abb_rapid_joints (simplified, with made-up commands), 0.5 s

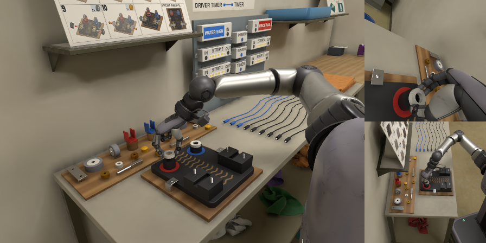R joints 124 82 60 122 -95 -54 18, 462 -224 70, 1 1 -100, 92 40 1, 26, tips 12 18 104, 21 56 106, 5 56 105, -8 36 48. Torso joints 701. Base. Camera 173 305 426, 38 -83 -40, -92 -40 -5
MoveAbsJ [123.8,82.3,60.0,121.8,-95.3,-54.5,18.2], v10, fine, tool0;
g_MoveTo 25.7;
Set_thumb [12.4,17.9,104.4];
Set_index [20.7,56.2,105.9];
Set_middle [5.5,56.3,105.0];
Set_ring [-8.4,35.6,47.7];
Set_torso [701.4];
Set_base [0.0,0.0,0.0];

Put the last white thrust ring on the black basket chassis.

MoveAbsJ [122.7,82.2,59.0,121.8,-97.0,-52.3,18.7], v10, fine, tool0;
g_MoveTo 11.1;
Set_thumb [13.4,30.6,101.9];
Set_index [19.3,47.9,103.9];
Set_middle [5.1,51.4,103.3];
Set_ring [-8.4,34.8,48.3];
Set_base [-0.1,0.1,0.0];
